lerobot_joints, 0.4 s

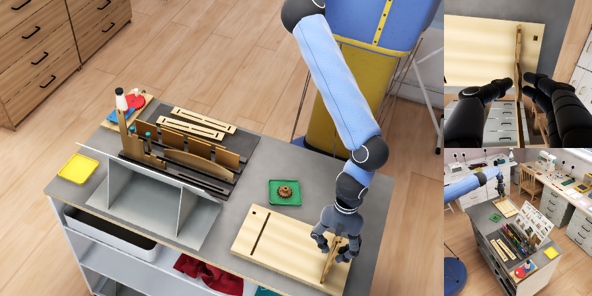R joints 96 -7 -123 50 -59 22 62, 986 169 967, 11 8 -99, -4 100 7, 19, tips 0 -22 176, 15 19 178, -15 20 178. Torso joints 804. Base. Camera 1704 129 2095, -61 -27 -74, -44 90 3
{"j1.pos": 96.4, "j2.pos": -7.5, "j3.pos": -123.1, "j4.pos": 49.7, "j5.pos": -59.2, "j6.pos": 22.2, "j7.pos": 61.7, "grip.pos": 12, "thumb_x.pos": 0.0, "thumb_y.pos": -21.6, "thumb_z.pos": 176.1, "index_x.pos": 15.2, "index_y.pos": 19.5, "index_z.pos": 177.9, "middle_x.pos": -15.2, "middle_y.pos": 19.9, "middle_z.pos": 178.1, "t1.pos": 803.9, "forward.pos": 0.0, "left.pos": 0.0, "turn_left.pos": 0.0}

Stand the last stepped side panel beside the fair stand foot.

{"j1.pos": 98.7, "j2.pos": -6.6, "j3.pos": -121.7, "j4.pos": 51.5, "j5.pos": -60.9, "j6.pos": 22.6, "j7.pos": 61.7, "grip.pos": 12, "thumb_x.pos": 0.0, "thumb_y.pos": -22.0, "thumb_z.pos": 176.1, "index_x.pos": 15.2, "index_y.pos": 19.6, "index_z.pos": 178.0, "middle_x.pos": -15.2, "middle_y.pos": 19.9, "middle_z.pos": 178.1, "t1.pos": 804.1, "forward.pos": 0.0, "left.pos": 0.0, "turn_left.pos": 0.0}
